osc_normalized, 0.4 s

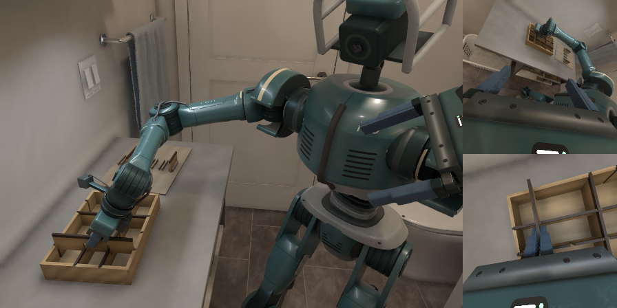R 559 -325 933, 37 -39 -85, -73 -69 0, 4. L 314 156 1277, 27 -76 -59, -72 -56 41, 110. Base. Camera 725 300 1502, -60 -62 -50, -73 68 3

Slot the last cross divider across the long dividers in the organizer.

[0.002, -0.006, -0.165, 0.000, 0.000, 0.000, 0.99, 0.000, 0.000, 0.000, 0.000, 0.000, 0.000, -1.00, 0.000, 0.000, 0.000]
